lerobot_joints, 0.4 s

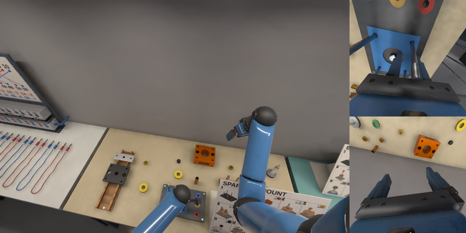R joints 21 16 115 7 -112 -24, 525 -361 1131, 33 0 -95, -11 99 -4, 94. L joints -50 1 83 -5 -88 124, 316 -34 854, 3 11 -99, -96 29 0, 33. Torso joints 841. Base. Camera 108 -9 1765, 67 -7 -74, -11 -99 0
{"right_j1.pos": 21.2, "right_j2.pos": 15.5, "right_j3.pos": 114.7, "right_j4.pos": 7.1, "right_j5.pos": -112.2, "right_j6.pos": -24.2, "right_grip.pos": 100, "left_j1.pos": -50.2, "left_j2.pos": 1.1, "left_j3.pos": 83.4, "left_j4.pos": -5.5, "left_j5.pos": -88.1, "left_j6.pos": 123.7, "left_grip.pos": 35, "t1.pos": 840.7, "forward.pos": 0.0, "left.pos": 0.0, "turn_left.pos": 0.0}

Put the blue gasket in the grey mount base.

{"right_j1.pos": 21.2, "right_j2.pos": 15.6, "right_j3.pos": 114.6, "right_j4.pos": 7.1, "right_j5.pos": -112.2, "right_j6.pos": -24.2, "right_grip.pos": 100, "left_j1.pos": -50.2, "left_j2.pos": 0.9, "left_j3.pos": 84.5, "left_j4.pos": -5.5, "left_j5.pos": -89.0, "left_j6.pos": 123.7, "left_grip.pos": 46, "t1.pos": 840.6, "forward.pos": 0.0, "left.pos": 0.0, "turn_left.pos": 0.0}
